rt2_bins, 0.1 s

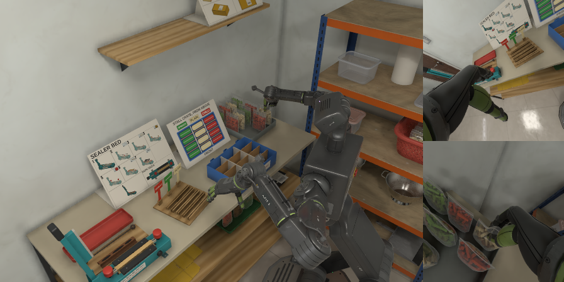R 547 -631 126, 24 -5 -97, 1 -100 5, 2, tips 15 37 125, 21 54 125, 4 54 124, -10 40 66, -21 39 59. L 309 358 345, 0 0 -100, -100 0 0, 96, tips 15 12 123, 21 -106 124, 4 -106 125, -13 -107 122, -28 -104 102. Base. Camera -142 1234 1361, 40 -69 -60, -88 -48 -4

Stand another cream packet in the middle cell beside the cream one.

0 128 128 145 128 128 128 255 128 128 128 128 128 128 128 128 128 128 128 128 128 128 128 128 128 128 128 128 128 0 128 128 128 128 128 128 128 128 128 128 128 128 128 128 128 128 128 128
